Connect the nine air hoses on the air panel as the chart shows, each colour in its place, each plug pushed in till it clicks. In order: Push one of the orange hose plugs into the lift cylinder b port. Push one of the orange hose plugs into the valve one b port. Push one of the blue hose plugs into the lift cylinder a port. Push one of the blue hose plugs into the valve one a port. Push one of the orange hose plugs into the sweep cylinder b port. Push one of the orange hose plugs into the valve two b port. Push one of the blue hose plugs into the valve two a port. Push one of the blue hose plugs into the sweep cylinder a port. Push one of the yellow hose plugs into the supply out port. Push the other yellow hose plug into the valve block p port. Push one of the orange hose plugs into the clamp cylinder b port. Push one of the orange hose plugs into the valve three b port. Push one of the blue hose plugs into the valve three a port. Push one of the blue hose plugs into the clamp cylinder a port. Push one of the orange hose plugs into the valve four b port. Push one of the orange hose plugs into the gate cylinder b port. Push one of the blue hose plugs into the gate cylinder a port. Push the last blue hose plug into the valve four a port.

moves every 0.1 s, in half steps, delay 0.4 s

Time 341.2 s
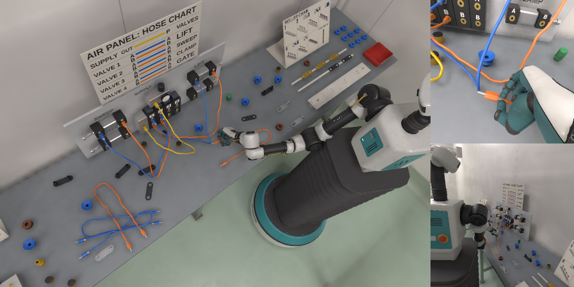C564 R546853418459590485465500594000t518536606i519554608m507545562r490543556l478542551e655811408

R513414485461484529500
R516406486459486535500
R520410495455492537500
R520420510452502534500t501508496i502492495
R521434534451514527500t501509496i502491495
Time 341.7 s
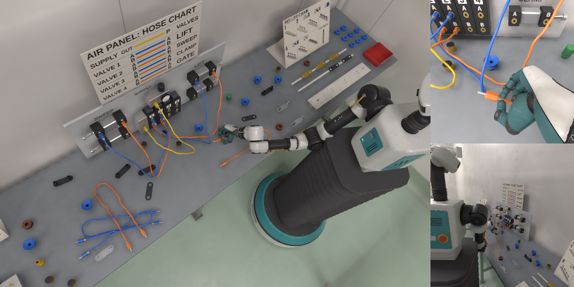C564 R547839416448576461456516588000t518536606i519554608m507545562r490543555l478542551e663815412

R522444556450522521500t501508496i501492495
R528446578450526517500t500506497i499493496
R535440592450528510500
R543430597451528503500
R549424594451528494500
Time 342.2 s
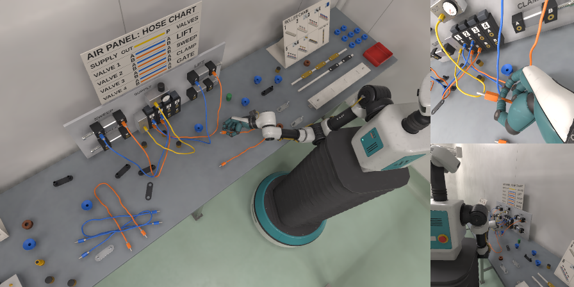C564 R551820420430541441453537581000t518536606i521554608m507545562r490543555l478542551e672819425

R543438582456530486500t501508496
R529460575460532477500t502510496i502491495
R504498578464536471500t501511495i502490494
R480530585470540470500t502512494i503489493
R461562587475542470500t502513493i502487492
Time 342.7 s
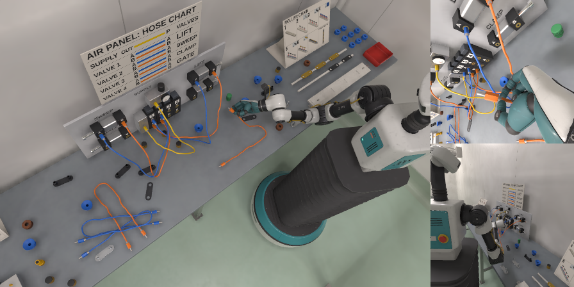C564 R560805442416518448471567569000t517536606i519554608m507545562r490543555l478542551e680813457

R453578584477540471500t501509496i501491495
R450592572477536471500t501510495i502490494
R453598560478532473500t502512494i503488493
R457598540479526474500t502513493i503487492
R462590527482520475500t502514492
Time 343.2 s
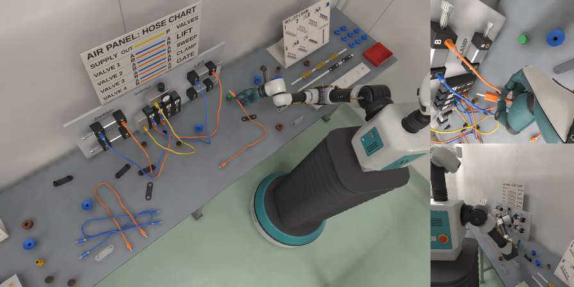C564 R555813463409528471510585552000t517536606i519554608m507545562r490543555l478542551e672805468

R465572519486512480500
R468550517491508486500
R481526511495504494500
hold
Rt502512494i503488493
